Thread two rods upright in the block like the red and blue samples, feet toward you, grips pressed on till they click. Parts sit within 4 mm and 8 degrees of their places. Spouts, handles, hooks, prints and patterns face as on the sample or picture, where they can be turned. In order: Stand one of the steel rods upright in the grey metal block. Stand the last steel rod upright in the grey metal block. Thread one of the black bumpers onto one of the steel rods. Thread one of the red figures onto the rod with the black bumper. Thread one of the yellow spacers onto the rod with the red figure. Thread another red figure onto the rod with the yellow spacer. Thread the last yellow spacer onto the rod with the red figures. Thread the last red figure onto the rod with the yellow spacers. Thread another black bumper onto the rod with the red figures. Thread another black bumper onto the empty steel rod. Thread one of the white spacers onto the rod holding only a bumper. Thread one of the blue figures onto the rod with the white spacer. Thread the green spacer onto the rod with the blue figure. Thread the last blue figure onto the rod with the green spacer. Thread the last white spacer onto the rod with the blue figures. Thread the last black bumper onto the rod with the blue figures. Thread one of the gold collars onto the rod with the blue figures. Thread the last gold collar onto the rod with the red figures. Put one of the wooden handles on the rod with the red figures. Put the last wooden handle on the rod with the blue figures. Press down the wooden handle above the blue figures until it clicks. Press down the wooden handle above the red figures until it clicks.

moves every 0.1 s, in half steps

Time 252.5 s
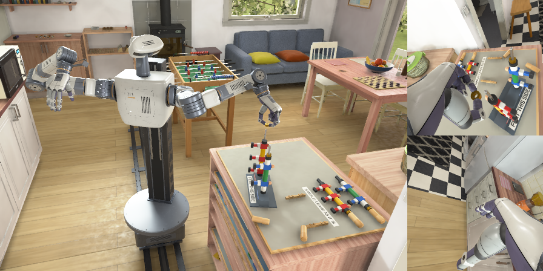C530 R340644575500600500481500402096t515488623i521606624m504606625r487607622l472604602e282637634 L573656548490598482422503562007t518472607i519442608m507456567r490458560l479459554e489629542

hold
L497504490500500504500
L493506481502500508500
L491506477502500508500
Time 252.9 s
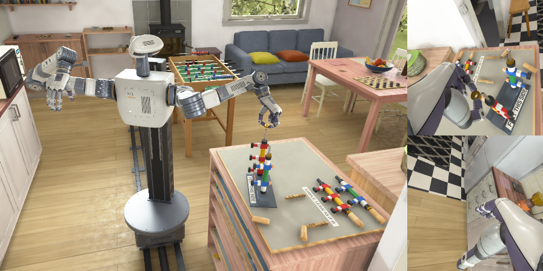C530 R340644575500600500481500402096t515488623i521606624m504606625r487607622l472604602e282637634 L572657546486597482422500562007t518472607i519442608m507456567r490458560l479459554e489629542

L492506479501500506500
L496512489502500503500
L498516497
L500524500500498500500
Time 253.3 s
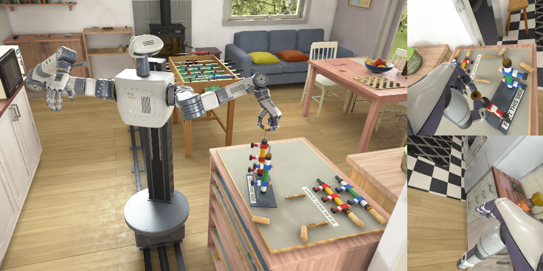C530 R340644575500600500481500402096t515488623i521606624m504606625r487607622l472604602e282637634 L571660544484597483421498562007t518472607i519442608m507456567r490458560l479459554e488630541

L500530500
L500544500500498500500
L501552502500496500500
L500546500
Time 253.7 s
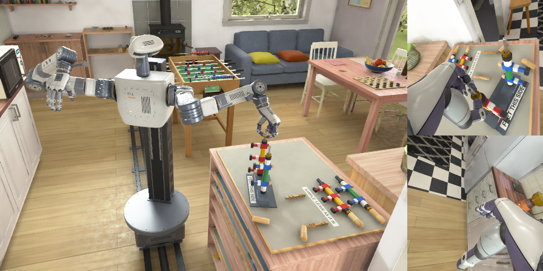C530 R340644575500600500481500402096t515488623i521606624m504606625r487607622l472604602e282637634 L571669544484597483420498560007t518472607i519442608m507456567r490458560l479459554e487635540

L500532500500498500500t499499499i500503498m500500501
L500514500t500499500i500501500m500500501
Lt500501500i500499500m500500499
Lt500504501i500497500m500500499
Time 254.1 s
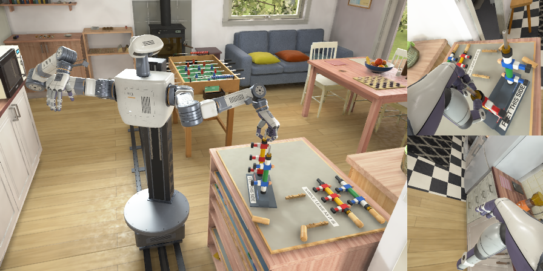C530 R340644575500600500481500402096t515488623i521606624m504606625r487607622l472604602e282637634 L571672544484597483420498560009t518472607i518441609m507456567r490458560l479459554e487637540

L500502500t500506500i500495499
Lt499509499i499487499m500500503r500500502l500500502
Lt499503499i499490499m500500505r500501504
Lt499499500i499494500m500500505r500501505
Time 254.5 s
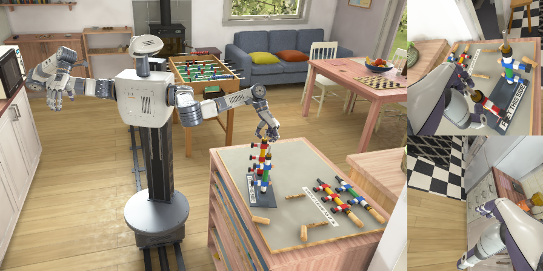C530 R340644575500600500481500402096t515488623i521606624m504606625r487607622l472604602e282637634 L571672544484597483420498560021t517480607i517430607m507457571r490459563l478459556e487637540

Lm499500504r500501503l500500502
Lt500498500r500500502
Lr500500501
Lm500500501l500501501
hold
L502498503
L516492516500504500500l501500501
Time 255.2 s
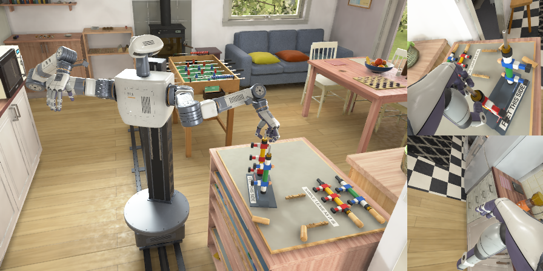C530 R340644575500600500481500402096t515488623i521606624m504606625r487607622l472604602e282637634 L571672544484597483420498560019t517477607i517429608m506457574r490460566l478460558e487637540

L533488529501510502500
L553490527504522502500l501500501
L565496513505532501500
L569504495507536500500
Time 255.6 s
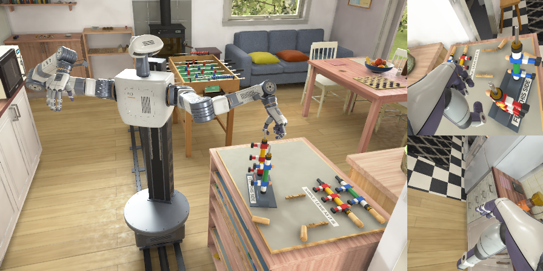C530 R340644575500600500481500402096t515488623i521606624m504606625r487607622l472604602e282637634 L581670549481597488430495571019t517477607i517429608m506457574r490460566l479460559e502634544

L564510484508534498500e570494529
L549512481505526497500
L530510485503518498500
L514504492
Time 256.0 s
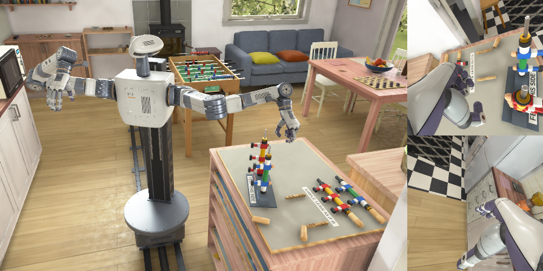C530 R340644575500600500481500402096t515488623i521606624m504606625r487607622l472604602e282637634 L592672546480598497446492584019t517477607i517429608m506457574r490460566l479460559e514634549

hold
hold
L497500499500500500500
B501500499
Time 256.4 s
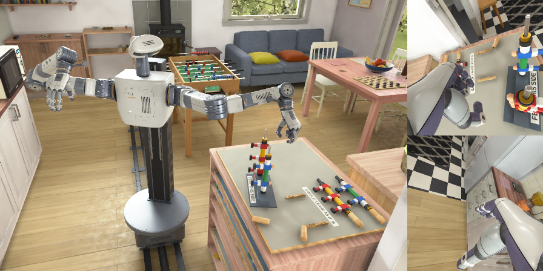C530 R340644575500600500481500402096t515488623i521606624m504606625r487607622l472604602e282637634 L592672546480598497446492584019t517477607i517429608m506457574r490460566l479460559e514634549

L500500500 B509504494
B522510483
B535517472
B543522466
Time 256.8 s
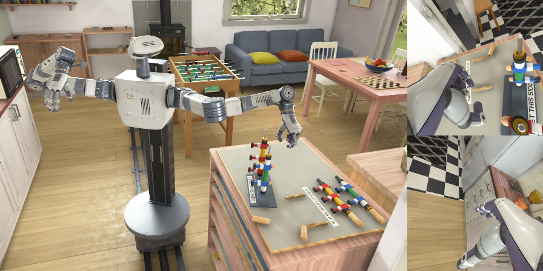C530 R339644571500600499476499403096t515488623i521606624m504606625r487607622l472604602e283637632 L589672529480598497451492587019t517477607i517429608m506457574r490460566l479460559e512634536

B544523465
B539522468
B529517475
B515510486
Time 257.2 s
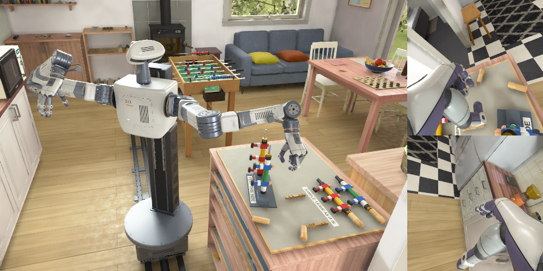C530 R337644559500600500467500406096t515488623i521606624m504606625r487607622l472604602e288637627 L582673493480598501459491591019t517477607i517429608m506457574r490460566l479460559e506634509

hold
hold
hold
hold
